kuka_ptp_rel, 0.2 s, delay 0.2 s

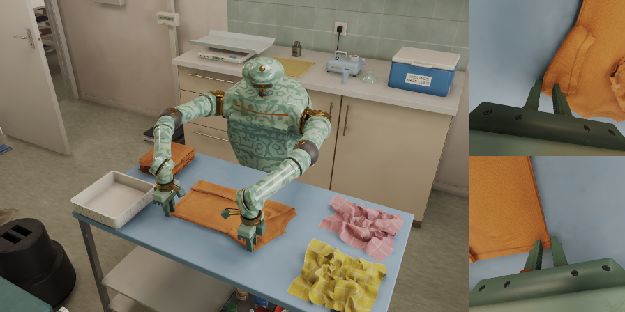R joints 118 11 -116 51 -94 97 -86, 673 -134 14, -5 0 -100, 100 1 -5, 19. L joints 117 15 -120 40 -92 102 -101, 690 219 15, -9 -1 -100, -100 -2 9, 23. Torso joints 165. Base. Camera 1613 669 1001, -75 -41 -52, -48 88 -2

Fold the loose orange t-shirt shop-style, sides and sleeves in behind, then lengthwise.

R: PTP_REL {A1 0.24, A2 -0.04, A3 -0.22, A4 0.29, A5 -0.06, A6 0.41, A7 0.10}
R: GRIP(10.8)
L: PTP_REL {A1 0.11, A2 -0.13, A3 -0.24, A4 -0.06, A5 0.01, A6 0.75, A7 -0.47}
L: GRIP(12.8)
